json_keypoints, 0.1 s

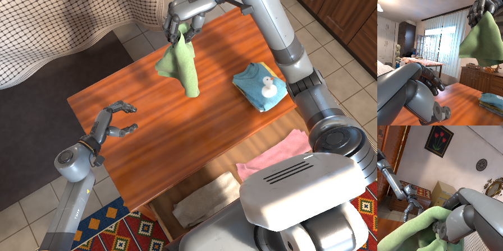R 532 -113 1182, -9 37 -93, 35 88 32, 0, tips 19 41 121, 24 57 125, 6 55 124, -13 49 121. L 514 78 957, -12 -83 -55, -83 38 -40, 33, tips 17 -22 123, 26 -71 124, 6 -72 124, -15 -72 121. Base. Camera 110 117 1834, 31 -18 -93, -53 -85 -1
{"right": {"points": [542.2, -157.7, 1292.6, 528.1, -122.3, 1178.4, 535.0, -104.6, 1184.8], "thumb": [19.1, 40.6, 121.4], "index": [24.4, 57.2, 125.1], "middle": [5.6, 55.5, 124.4], "ring": [-12.7, 48.8, 121.1]}, "left": {"points": [527.8, 176.9, 1022.9, 491.9, 88.0, 946.1, 536.0, 67.8, 967.0], "thumb": [16.7, -22.2, 123.3], "index": [25.8, -71.4, 124.3], "middle": [5.6, -71.6, 124.4], "ring": [-14.8, -71.9, 121.1]}, "base": [0.0, 0.0, 0.000]}

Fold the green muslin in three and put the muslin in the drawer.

{"right": {"points": [542.3, -156.0, 1283.4, 526.4, -120.9, 1169.3, 531.4, -102.7, 1175.9], "thumb": [21.4, 66.0, 109.0], "index": [22.4, 35.4, 115.1], "middle": [5.6, 45.4, 119.4], "ring": [-12.9, 48.9, 120.9]}, "left": {"points": [533.6, 180.0, 1026.1, 489.0, 89.6, 955.9, 534.8, 69.6, 972.3], "thumb": [16.7, -22.1, 123.3], "index": [25.6, -71.1, 124.3], "middle": [5.6, -71.7, 124.4], "ring": [-14.7, -71.9, 121.1]}}
